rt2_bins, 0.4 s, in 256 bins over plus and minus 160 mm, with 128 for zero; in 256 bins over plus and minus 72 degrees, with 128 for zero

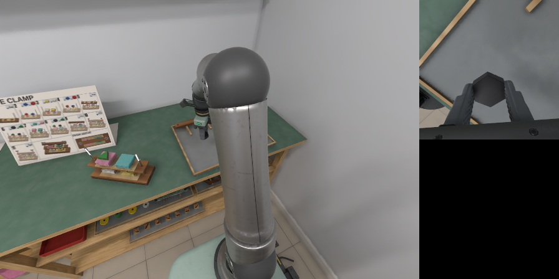R 516 -72 876, 0 0 -100, 79 -62 0, 38. Base. Camera 7 118 1393, 64 -28 -72, -39 -92 0

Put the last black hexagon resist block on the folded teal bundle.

0 127 196 151 128 129 131 187 128 128 128
